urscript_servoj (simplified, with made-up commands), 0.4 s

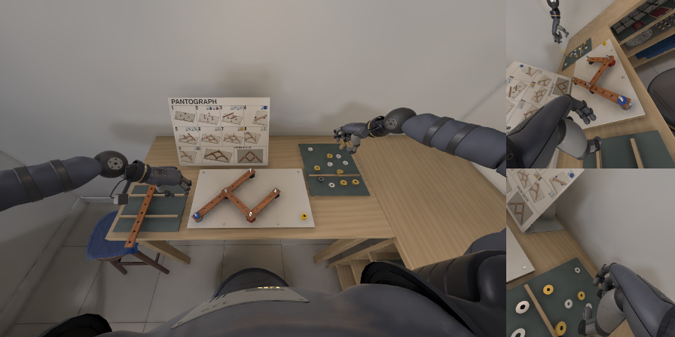R joints 87 76 -104 90 90 -36 -1, 557 -445 142, 0 0 -100, 97 25 0, 26, tips 16 18 107, 16 75 107, 6 44 74, -10 40 66, -21 39 59. L joints 90 61 -117 105 116 -37 -55, 460 213 96, 0 0 -100, -19 98 0, 31, tips 15 -24 124, 23 -69 125, 6 -70 125, -10 -40 66, -21 -39 59. Torso joints 736. Base. Head -9 53. Camera 124 -10 639, 60 -9 -80, -15 -99 0
right: servoj([1.5202, 1.3300, -1.8157, 1.5773, 1.5646, -0.6312, -0.0111])
right: rq_move(186)
right: set_thumb([0.016, 0.018, 0.107])
right: set_index([0.016, 0.075, 0.107])
right: set_middle([0.006, 0.044, 0.074])
right: set_ring([-0.010, 0.040, 0.066])
right: set_little([-0.021, 0.039, 0.059])
left: servoj([1.5748, 1.0613, -2.0387, 1.8338, 2.0226, -0.6418, -0.9681])
left: rq_move(174)
left: set_thumb([0.015, -0.024, 0.124])
left: set_index([0.023, -0.069, 0.125])
left: set_middle([0.006, -0.070, 0.125])
left: set_ring([-0.010, -0.040, 0.066])
left: set_little([-0.021, -0.039, 0.059])
set_torso([0.736])
set_base([0.000, 0.000, 0.0000])
set_head([-0.1485, 0.9205])

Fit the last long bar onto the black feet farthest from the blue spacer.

right: servoj([1.5215, 1.3301, -1.8147, 1.5769, 1.5654, -0.6338, -0.0116])
right: rq_move(187)
right: set_middle([0.006, 0.043, 0.074])
left: servoj([1.4653, 1.1124, -1.8796, 1.5216, 2.2574, -1.0153, -1.5249])
left: rq_move(173)
left: set_thumb([0.015, -0.023, 0.124])
left: set_little([-0.020, -0.039, 0.059])
set_torso([0.735])
set_base([0.000, 0.000, -0.0001])
